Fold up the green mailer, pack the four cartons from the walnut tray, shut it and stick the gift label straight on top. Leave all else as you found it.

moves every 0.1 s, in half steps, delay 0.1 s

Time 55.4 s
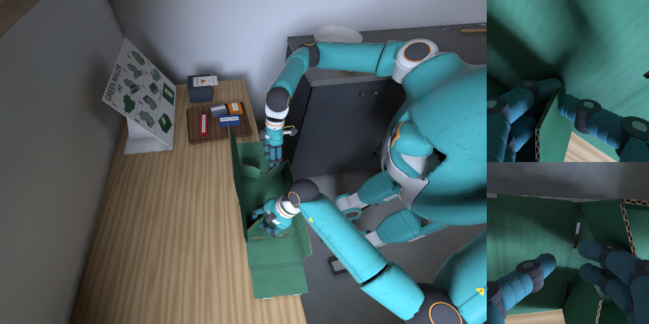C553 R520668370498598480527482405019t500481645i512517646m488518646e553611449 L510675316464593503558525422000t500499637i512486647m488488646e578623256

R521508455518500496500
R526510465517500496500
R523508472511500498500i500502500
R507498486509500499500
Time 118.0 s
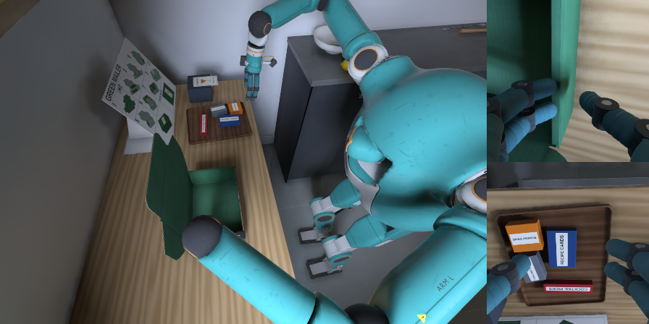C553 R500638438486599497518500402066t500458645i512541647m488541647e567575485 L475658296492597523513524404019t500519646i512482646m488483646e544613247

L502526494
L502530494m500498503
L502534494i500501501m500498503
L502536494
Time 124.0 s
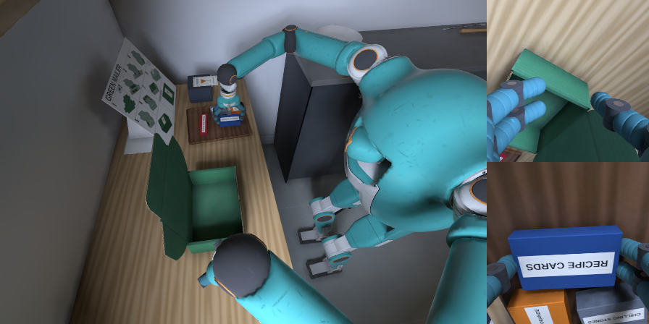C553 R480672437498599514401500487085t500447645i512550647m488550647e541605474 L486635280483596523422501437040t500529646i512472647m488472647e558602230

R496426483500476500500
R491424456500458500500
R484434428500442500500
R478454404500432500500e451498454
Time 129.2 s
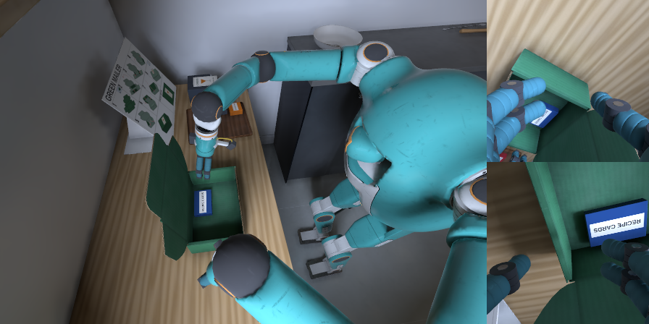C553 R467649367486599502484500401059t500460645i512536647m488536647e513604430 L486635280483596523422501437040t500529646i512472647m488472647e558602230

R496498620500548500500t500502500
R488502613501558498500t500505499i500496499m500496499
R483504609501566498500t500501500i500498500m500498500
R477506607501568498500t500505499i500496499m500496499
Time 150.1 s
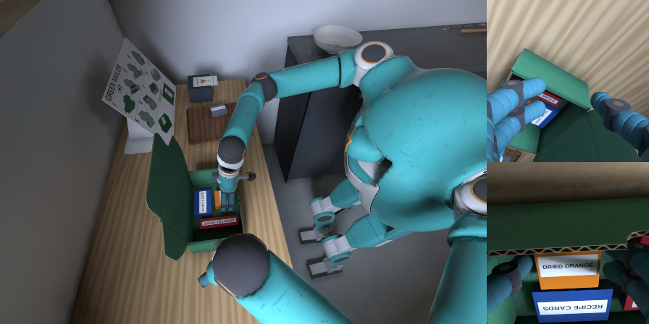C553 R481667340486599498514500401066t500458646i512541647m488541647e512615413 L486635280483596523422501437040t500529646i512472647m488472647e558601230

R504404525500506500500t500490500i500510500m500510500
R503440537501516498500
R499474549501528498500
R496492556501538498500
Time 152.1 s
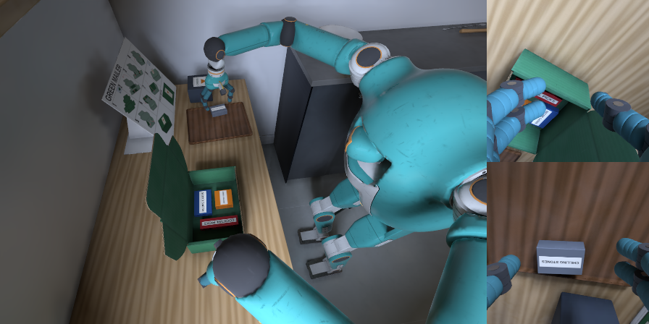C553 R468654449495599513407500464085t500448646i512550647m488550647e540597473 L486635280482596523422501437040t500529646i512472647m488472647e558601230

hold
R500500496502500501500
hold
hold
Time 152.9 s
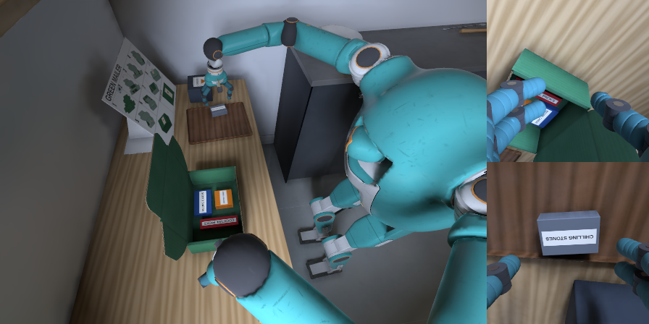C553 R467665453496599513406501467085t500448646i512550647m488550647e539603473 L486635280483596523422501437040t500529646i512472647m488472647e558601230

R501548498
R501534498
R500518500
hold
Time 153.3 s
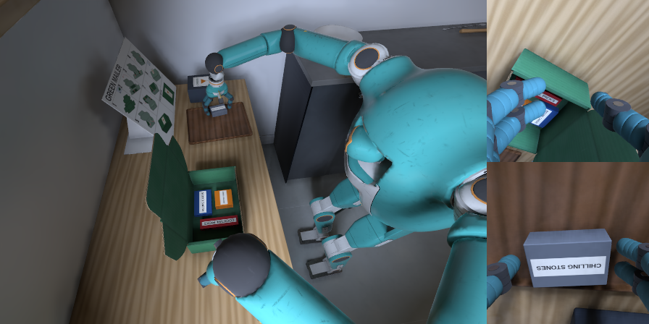C553 R467674453496599513406500467085t500448646i512550647m488550647e539606472 L486635280482596523422501437040t500529646i512472647m488472647e558601230

R500500500
Rt500506500i500496500m500496500
Rt500507500
Rt500506500i500495500m500496500
Rt500502500i500495500m500495500
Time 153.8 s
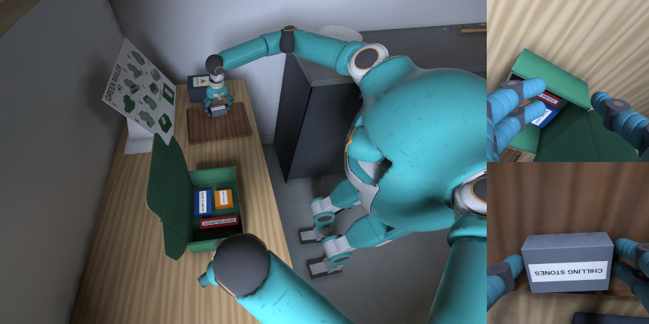C553 R467674453495599513406500467076t500454646i512547647m488547647e539606472 L486635280483596523422501437040t500529646i512472647m488472647e558601230

Ri500495500
Ri500495500m500495500
Rt500502500i500495500m500495500
Rt500503500i500495500m500495500
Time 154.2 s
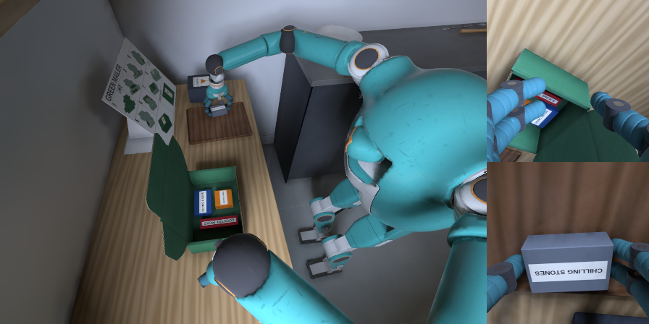C553 R467674453495599513406500466071t500454646i512542647m488542647e539606472 L486635280483596523422501437040t500529646i512472647m488472647e558601230

Rt500505500i500495500m500495500
Rt500499500i500500499m500500499
Rt500504500i500498500m500498500
Rt500508499i500495499m500495499
Rt500511499i500492499m500492499
hold
Rt500511499i500491499m500491499
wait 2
R500482500
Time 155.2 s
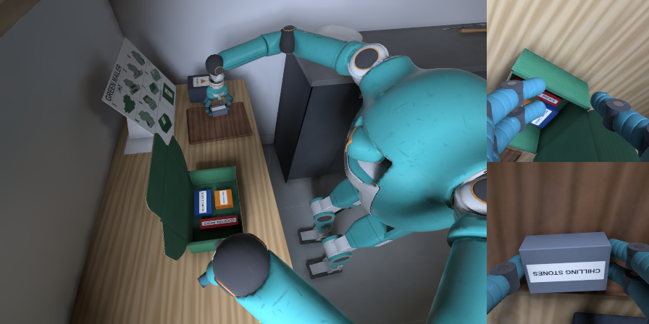C553 R467674453496599513406500467065t500457645i512539646m488539646e539606472 L486635280483596523422501437040t500529646i512472647m488472647e558601230

R501462498500498500500
R498436493500490500500
R500422483500480500500
R500422453500466500500
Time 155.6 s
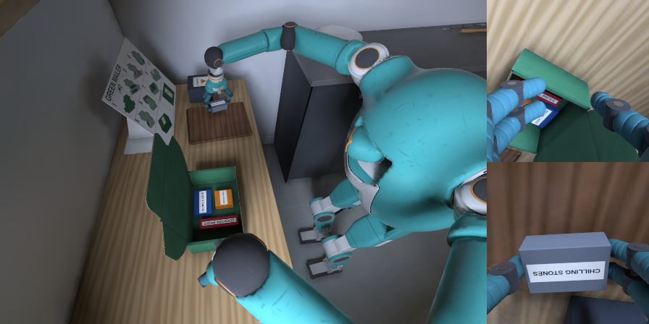C553 R467660450494599513410500457065t500457645i512539646m488539646e539602473 L486635280482596523422501437040t500529646i512472647m488472647e558601230

R501434423500454500500e483476487
R500456404500448500500e474488478
R501476394500448500500e470502472
R501488383500450500500e462510460
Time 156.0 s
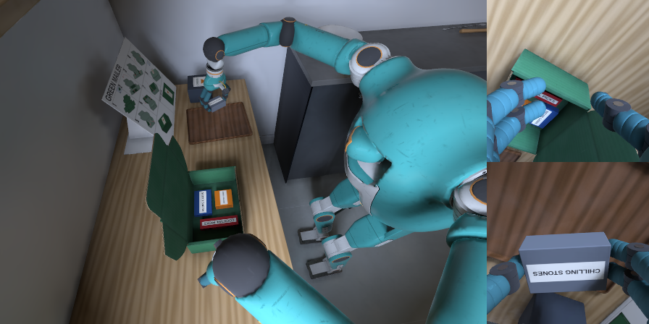C553 R467652428489599510432500426065t500457645i512539646m488539646e534599468 L486635280483596523422501437040t500529646i512472647m488472647e558601230

R502494375500450500500e455514449
R499492370498450499500e451512441
R501494366498448499500
R500496363500448500500
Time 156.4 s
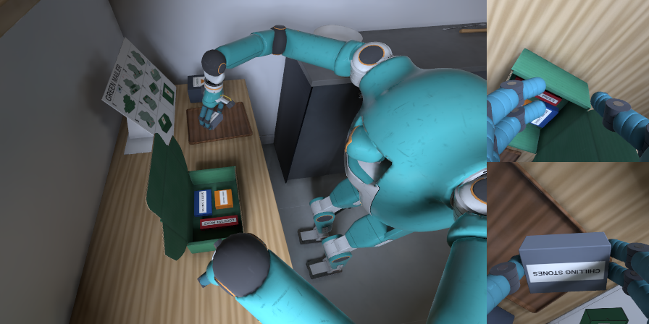C553 R467651400487599505465500406065t500457645i512539646m488539646e524602456 L486635280483596523422501437040t500529646i512472647m488472647e558602230

R498494363500450500500
R494498368500456500500
R491498371498460499500
R485498368497468501500
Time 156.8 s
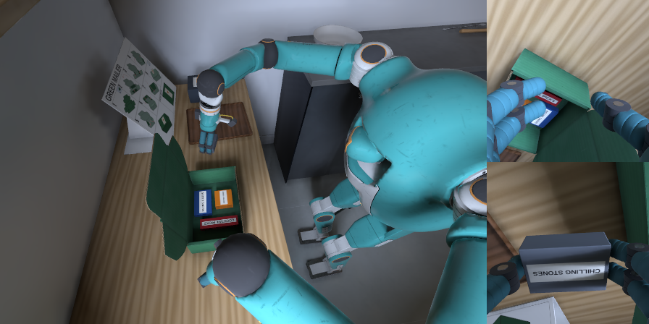C553 R465650371487599500497500400065t500457645i512539646m488539646e514604436 L486635280483596523422501437040t500529646i512472647m488472647e558602230

R482498365499476502500e472490381
R482500372500478500500
R486500382499480502500
R498520403499486502500
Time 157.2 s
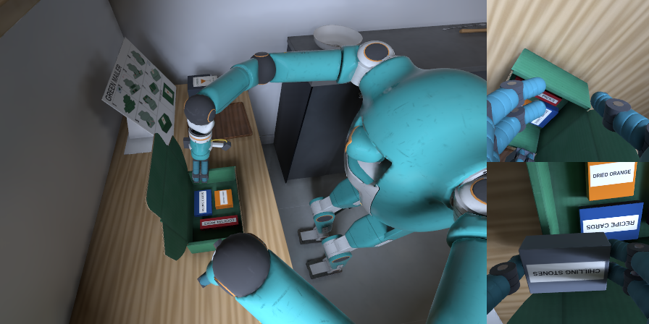C553 R462651347487599499511500401065t500457645i512539646m488539646e510602410 L486635280483596523422501437040t500529646i512472647m488472647e558601230

R504536427
R505554459
R502562484
R501560498
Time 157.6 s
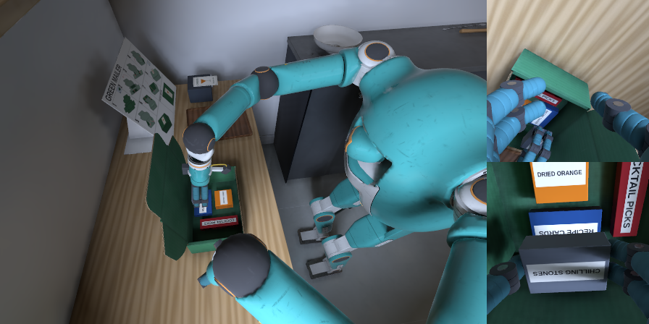C553 R463661336486599498514500401065t500457645i512539646m488539646e511607400 L486635280483596523422501437040t500529646i512472647m488472647e558602230

R500548500
R499534502
R500524500
R500512500500498500500
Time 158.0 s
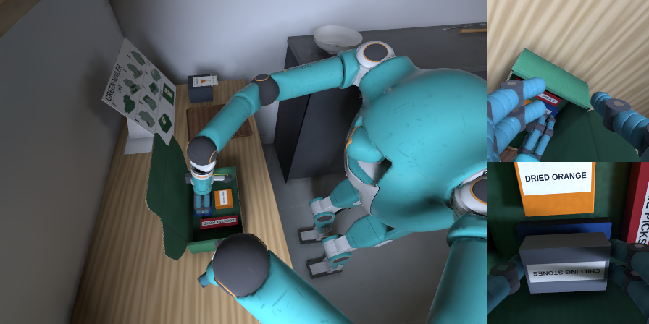C553 R463670336486599498514500401065t500457645i512539646m488539646e512612400 L486635280482596523422501437040t500529646i512472647m488472647e558601230

hold
hold
R500502500 L466488494515506510500t500499499i500502499m500502499
R500506500t500508500i500493500m500494500 L430474489534514519500t500498500i500501500m500501500
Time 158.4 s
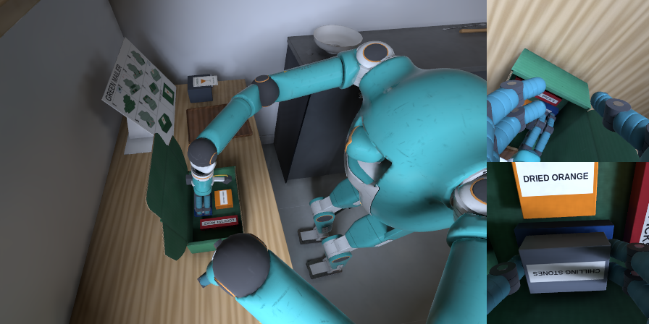C553 R463670337486599498514500401065t500457645i512539646m488539646e512612400 L481633279479593531420502440038t500529645i512473647m488473647e558602230

Rt500503500i500498500m500498500 L414470485540516524500i500501500
R500496500t500499500i500501500m500501500 L414470485540516524500
R500474500t500498500i500502500m500502500 L416470486538516525500
R501446503t500502500i500499500m500499500 L419472487536514524500
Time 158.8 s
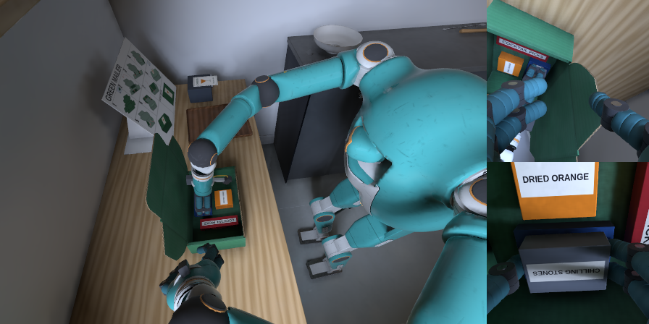C553 R463669336486599498514500401068t500455646i512541646m488541646e512612400 L465627277471578556414505450037t500527646i512474647m488473647e552606236

R503416516t500507500i500495500m500495500e490452522 L450484492522508515500
R505400527502496501500t500511499i500492499m500492499
R508400518509472505500t500511499i500491499m500491499
R511412500517446513500t500505500i500495500m500495500 L501500498
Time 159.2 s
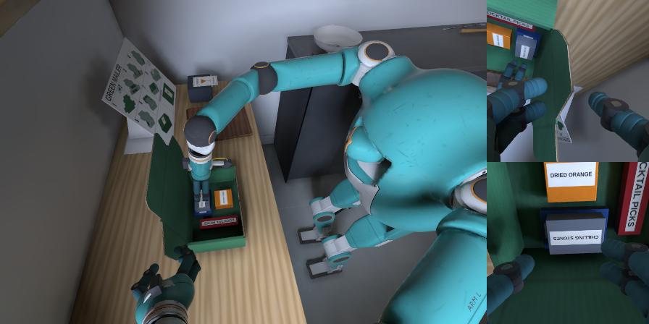C553 R464649340484599499523503403052t500465645i512534646m488534646e510601405 L459625276469570565411504454037t500527646i512474647m488473647e548606240

R511422487520434516500t500504501i500496501m500496501 L499500497500500500500
R511426481520432516500t500504501i500496501m500496501
R511430476522430515500t500501500i500500501m500500501
R512436474522430515500t500505499i500496499m500496499
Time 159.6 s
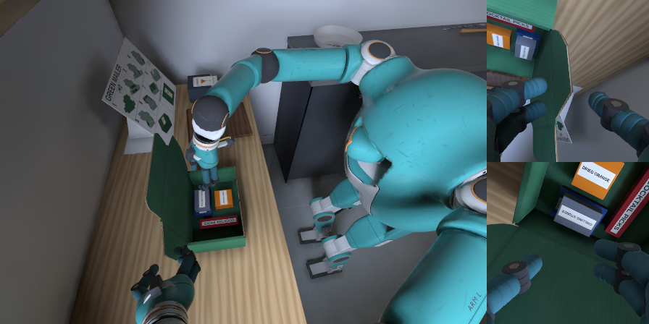C553 R466633336472596503566521427044t500469646i512530647m488530647e510591403 L458625276469569565411504454037t500527646i512474647m488473647e548606240

R510438472520430516500t500502500i500498500m500498500
R509438476520430516500t500504499i500497499m500497499
R508436478520430516500t500507498i500495499m500495499e506454500
R507434481520432516500t500499500i500499500m500499500
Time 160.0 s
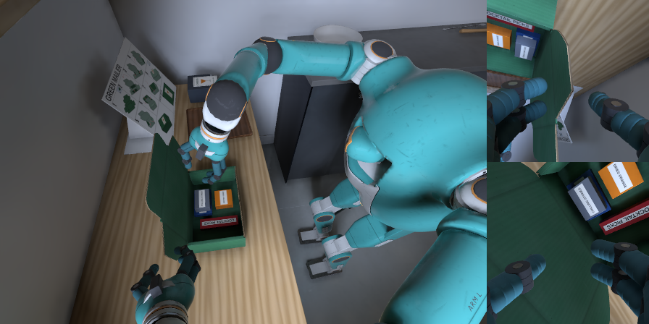C553 R468619331461592499589538473037t500473645i512527646m488527646e512582401 L458625276469569565411504454037t500527646i512474647m488473647e548606240

R501430485520436516500t500498501i500501501m500501501
R491428490517446513500i500502501m500502501
R457424490510466508500
R426428487
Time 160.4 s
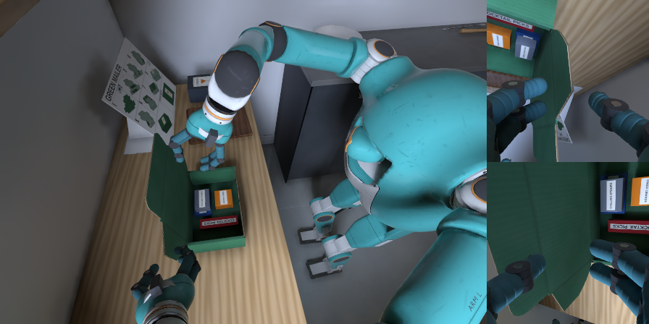C553 R464603328454588493587547513039t500471645i512527647m488527647e514573400 L458624276469570565411504454037t500527646i512474647m488473647e548606240

R423462488
R440504490
R463520495
hold
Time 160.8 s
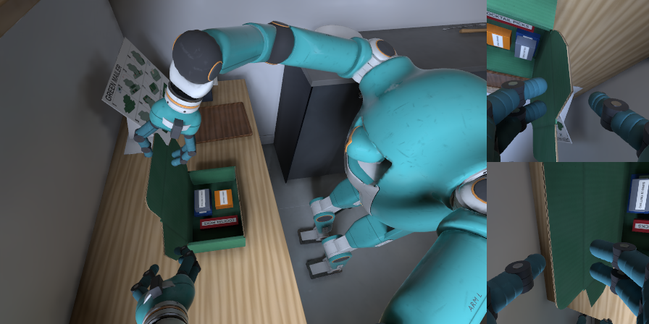C553 R451601326454589493588546513039t500471645i512527647m488527647e516572391 L458625276469570565411504454037t500527646i512474647m488473647e548606240

hold
R500500500
hold
Rt500503500i500497500m500497500
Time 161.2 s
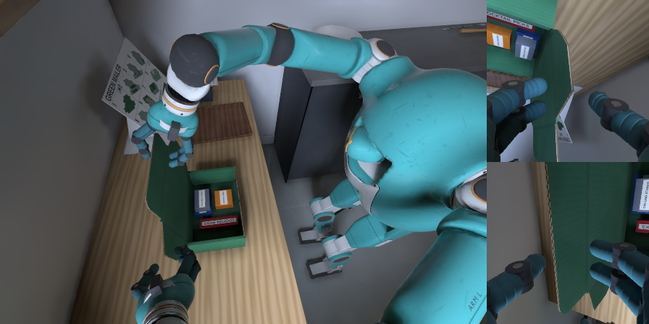C553 R451601326454588493587547513039t500471645i512527647m488527647e516572391 L458625276469570565411504454037t500527646i512474647m488473647e548606240

R496508500t500505500i500495500m500495500
R489520500t500505500i500495500m500495500
R485528499t500502500i500499500m500498500
R485528499t500509497i500493498m500493498
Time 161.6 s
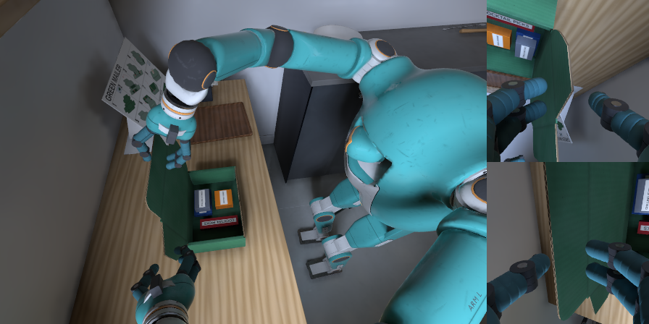C553 R449604326454588493587547513030t500476645i512523647m488523647e515574390 L458625276469570565411504454037t500527646i512474647m488473647e548606240

R485526499t500502500i500498500m500498500
R485526499500502500500t500507498i500494499m500494499
R490522498t500503500i500497500m500498500
Rt500498501i500501501m500501501
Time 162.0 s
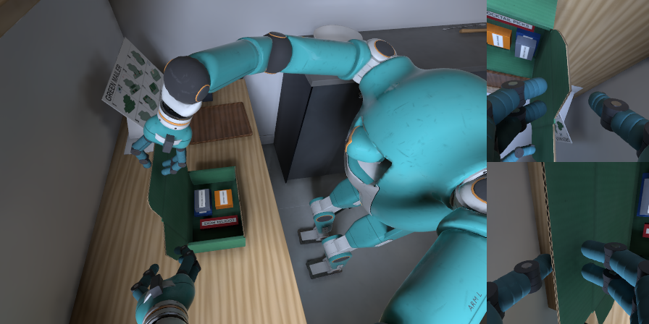C553 R446609326454588494587547512019t500482644i512518646m488518646e515577389 L458625276469570565411504454037t500527646i512474647m488473647e548606240

R499500502i500503501m500503501
Rt500500501i500499500m500499500
Rt500504500i500495500m500495500
Ri500495500
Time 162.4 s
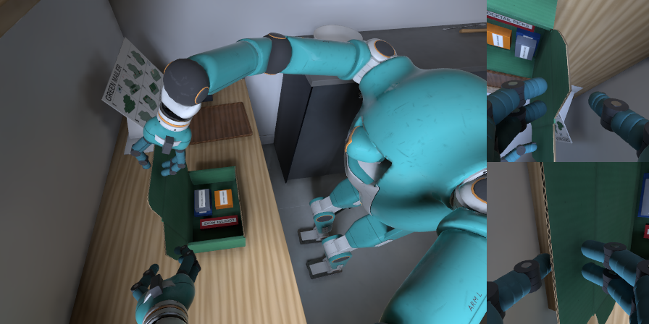C553 R446609326454588494587547512018t500482645i512517646m488517646e515577389 L458625276469570565411504454037t500527646i512474647m488473647e548606240

Rt500504500i500495500m500495500
Rt500504500i500495500m500495500
Rt500504500i500495500m500495500
Rt500504500i500495500m500495500
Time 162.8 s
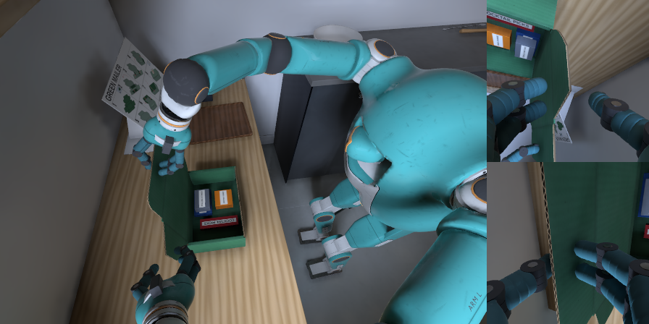C553 R446609326454588494587547512010t500486645i512513647m488513647e515577389 L458625276469570565411504454037t500527646i512474647m488473647e548606240

Rt500502500i500495500m500495500
Rt500506498i500495498m500495498
Rt500515493i500489495m500489495
Rt500523488i500483491m500483491
Ri500483491m500483491
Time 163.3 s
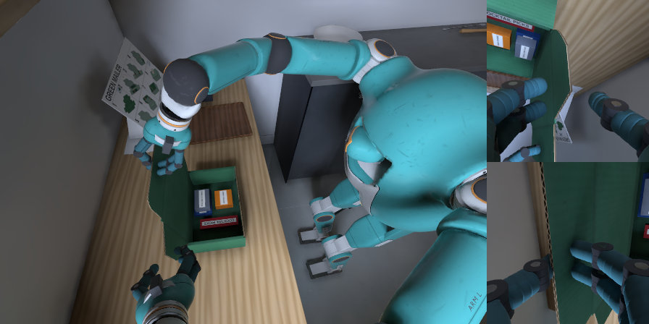C553 R446609326454588494588547512003t500490644i512510646m488510646e515577389 L458625276469570565411504454037t500527646i512474647m488473647e548606240

Ri500481491m500482491
Rt500519490
Ri500482492
hold
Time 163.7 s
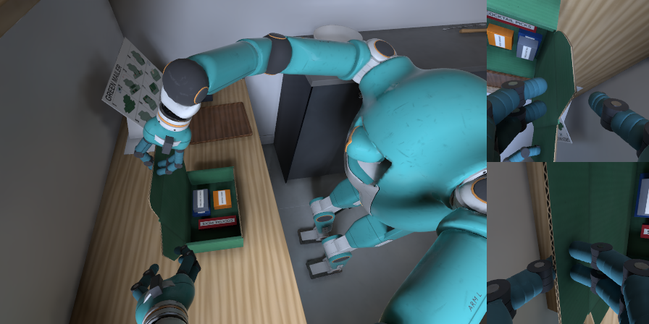C553 R446609326454589494588546512001t500491644i512509646m488509646e515577389 L458625276469570565411504454037t500527646i512474647m488473647e548606240

hold
R504500500498500512500
R512502502496500528500e486504561
R519506505494500538500
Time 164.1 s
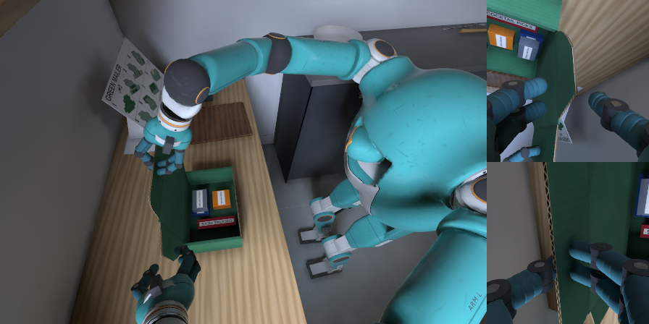C553 R447609326449586493585551512001t500491644i512509646m488509646e513577395 L458625276469569565411504454037t500527646i512474647m488473647e548606240

R526508505493500542500
R526512503494500545500
R528518504493500547500
R528522504494500545500
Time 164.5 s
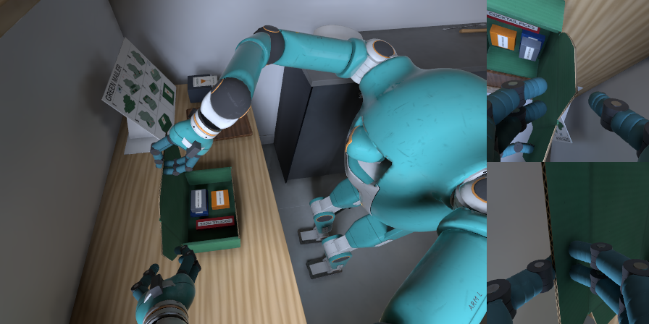C553 R452610327425565490565576509001t500490644i512509646m488508646e511580407 L458625276469569565411504454037t500527646i512474647m488473647e548606240

R528528504494500540500
R526534505494500538500
R522538504496500535500t500520489m500485493
R516542502497500531500
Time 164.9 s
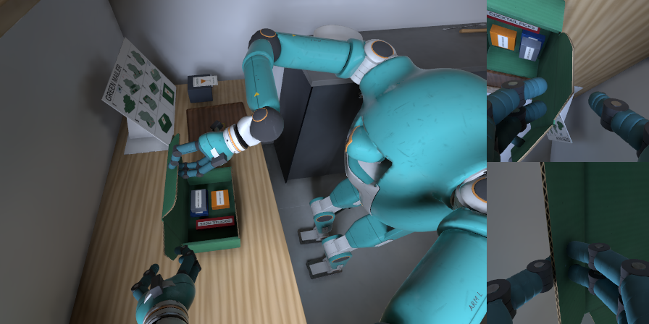C553 R458615328408536487536593505000t500490644i512506645m488506645e511586410 L459625276469569565411504454037t500527646i512474647m488473647e548606240

R510542502497500526500
R506542502497500525500
R502536501497502520500
R500532500498502516500
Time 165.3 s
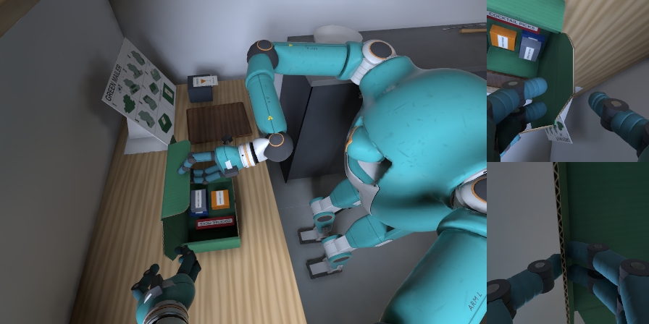C553 R460621328403520485520598503000t500492643i512506645m488506645e510593409 L459625276469570565411504454037t500527646i512474647m488473647e548606240

R497526501499500515500 L500500500
R496522500500500513500
R496514500499502508500t500517491
R497508501501502503500
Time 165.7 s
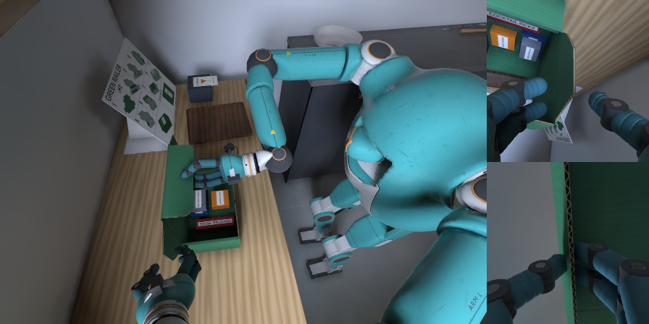C553 R460624328402509485509600501000t500492643i512506646m488507645e510597408 L459625276469570565411504454037t500527646i512474647m488473647e548606240

hold
hold
R500500500500500500500
hold
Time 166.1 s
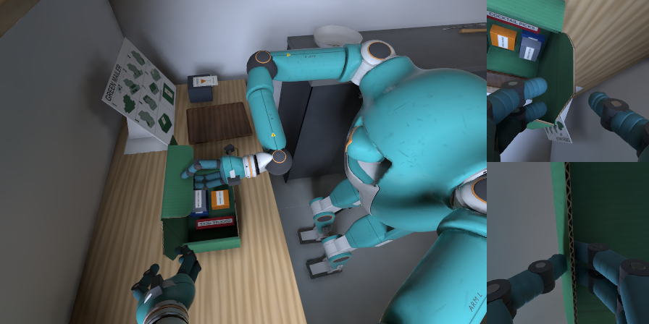C553 R460624328401508485508600501000t500492643i512506646m488507645e510597408 L459625276469570565411504454037t500527646i512474647m488473647e548606240

hold
hold
Rt500513494i500488494m500488494
Rt500505498i500495498m500495498
Rt500499500i500501500m500501500
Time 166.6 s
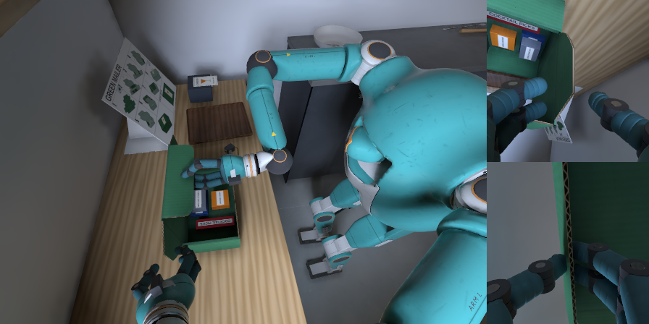C553 R461623328401508485508600500000t500492643i512506646m488507646e510597408 L459625276469570565411504454037t500527646i512474647m488473647e548606240

Rt500498500i500502500m500502500
Rt500498500i500503500m500503500
Ri500502500m500502500
Rt500500499i500503500m500503500
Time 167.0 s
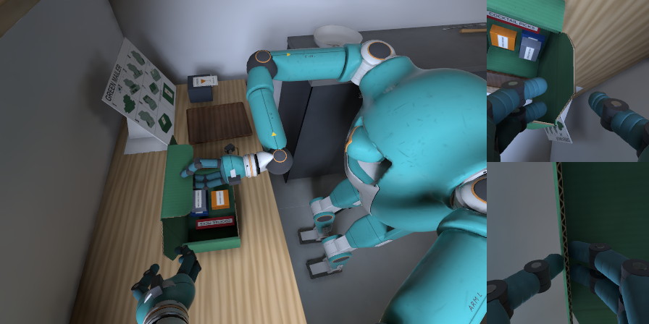C553 R461623328401508485508600500005t500487644i512509646m488509646e510597408 L459625276469570565411504454037t500527646i512474647m488473647e548606240

R502504501t500488500i500514500m500513500
R507504503503502499500t500482501i500516501m500516501
R527496512t500481501i500514501
R548484526501502498500t500487500
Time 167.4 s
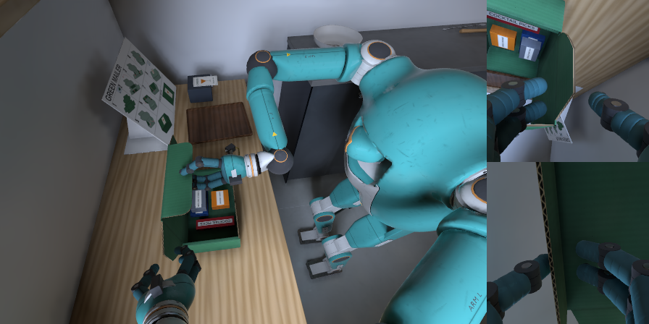C553 R462624328401508485508600501031t500473645i512521646m488521646e510597408 L458625276469570565411504454037t500527646i512474647m488473647e548606240

R550480566t500492500i500504500m500504500
R543482603499500497500t500497500
R519488610492496482500t500504500
R496492597482492463500t500508500e533462636
